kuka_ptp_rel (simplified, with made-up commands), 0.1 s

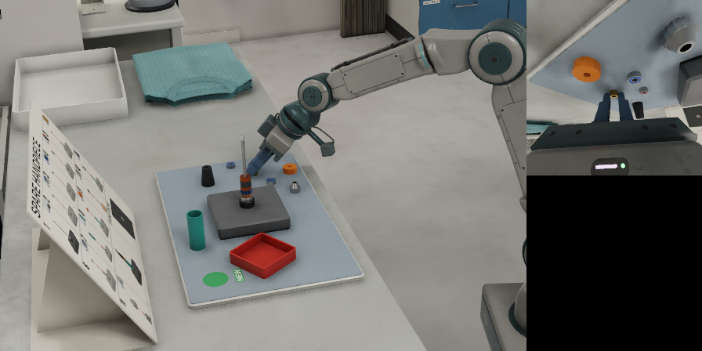R joints 39 17 16 99 7 26 -17, 627 -239 30, 62 -15 -77, 24 97 1, 14. Torso joints 233. Base. Camera 529 1363 852, 4 -88 -47, -100 -2 -5

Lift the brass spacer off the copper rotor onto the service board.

GRIP(25.8)
